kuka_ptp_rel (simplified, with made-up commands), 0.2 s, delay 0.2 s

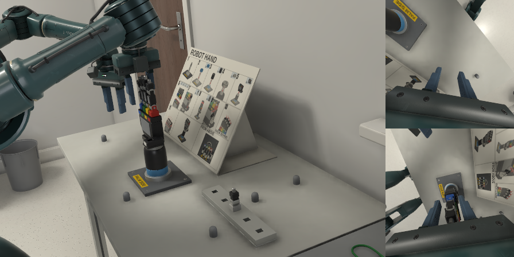R joints 112 18 -104 91 -69 83 -12, 459 -34 224, 1 0 -100, 99 -16 1, 42. L joints 105 37 -108 101 -80 79 -98, 461 151 153, 0 0 -100, -35 94 0, 40. Torso joints 316. Base. Camera -57 -1090 567, 50 79 -36, 82 -56 -10

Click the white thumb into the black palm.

R: PTP_REL {A1 1.41, A2 3.95, A3 0.61, A4 2.50, A5 0.56, A6 1.61, A7 -1.14}
L: PTP_REL {A1 -0.03, A2 -0.11, A3 0.00, A4 -0.14, A5 0.03, A6 0.03, A7 -0.03}
